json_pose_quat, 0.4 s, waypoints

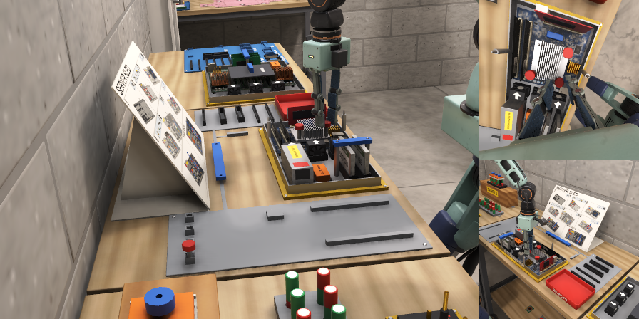R 334 -211 75, 0 -1 -100, -87 -50 0, 29. Base. Camera 637 1000 511, -7 -92 -40, -99 10 -6
{"arm": {"position": [0.334, -0.211, 0.075], "rotation": [0.002, 0.866, -0.500, 0.003], "gripper": 0.029}, "base": [0.000, 0.000, 0.000]}

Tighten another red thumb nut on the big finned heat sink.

{"arm": {"position": [0.334, -0.210, 0.075], "rotation": [0.001, 0.999, -0.055, 0.004]}}
